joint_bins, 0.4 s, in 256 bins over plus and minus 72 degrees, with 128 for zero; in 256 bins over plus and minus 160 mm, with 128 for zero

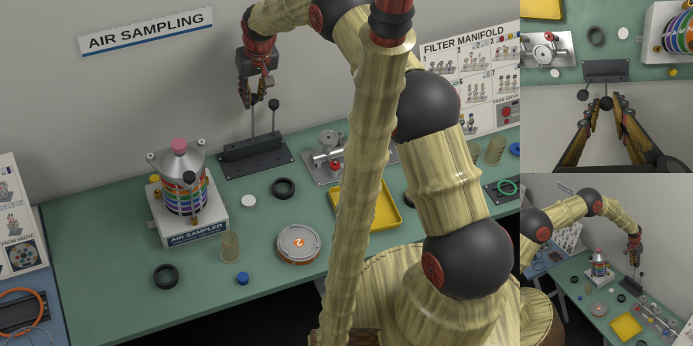R joints -24 51 24 60 -1 34 5, 748 311 229, 17 6 -98, -34 94 0, 26. Torso joints 464. Base. Camera -508 321 1500, 62 -1 -78, -2 -100 1

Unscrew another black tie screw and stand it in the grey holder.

128 133 128 125 128 126 128 35 128 128 128 128
